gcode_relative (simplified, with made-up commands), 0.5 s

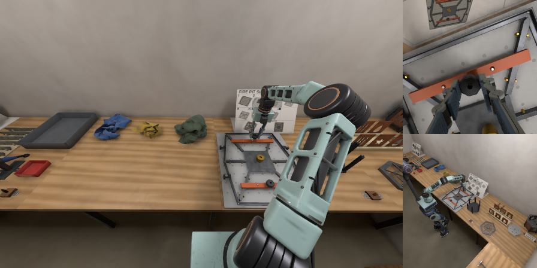R 607 -200 935, -1 -1 -100, -10 -99 1, 34. Base. Camera 3 134 1512, 73 0 -69, 0 -100 0

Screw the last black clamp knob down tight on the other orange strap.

G91 G1 X0.8 Y2.1 Z-3.4 A0.8 B-0.3 C0.1 S0.0
